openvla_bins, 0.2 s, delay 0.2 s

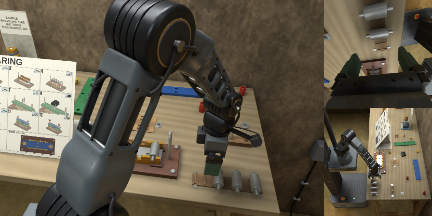R 137 135 791, -4 80 60, -13 59 -79, 94. Base. Camera 1522, 3 -80 -60

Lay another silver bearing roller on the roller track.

132 135 131 128 128 128 255 128 128 128
